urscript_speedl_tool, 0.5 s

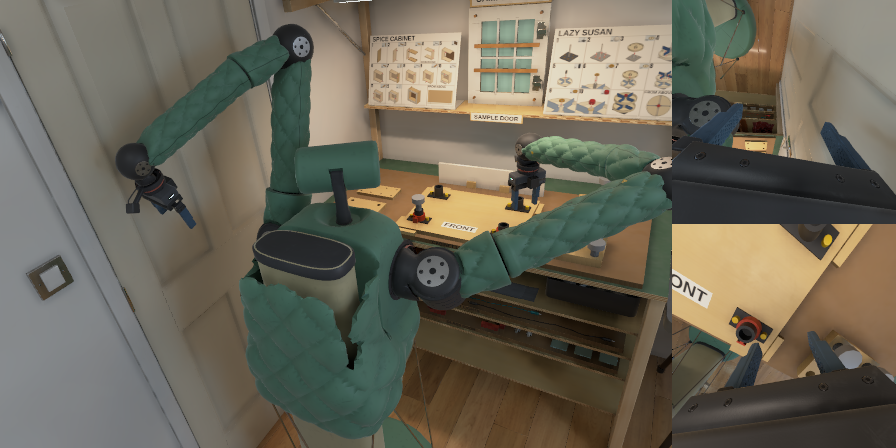R 538 840 1389, 0 100 0, 97 0 25, 64. L -517 565 1081, 7 94 34, -81 -15 57, 110. Base. Camera 991, -7 51 86, 99 14 0

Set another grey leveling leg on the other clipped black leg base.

speedl(in_tool([-0.127, 0.147, 0.013, 0.00, 0.00, -0.69]), a=5) # right
rq_move(106) # right
speedl(in_tool([0.000, 0.000, 0.000, 0.00, 0.00, 0.00]), a=5) # left
rq_move(0) # left
set_base([0.000, 0.000, 0.000])
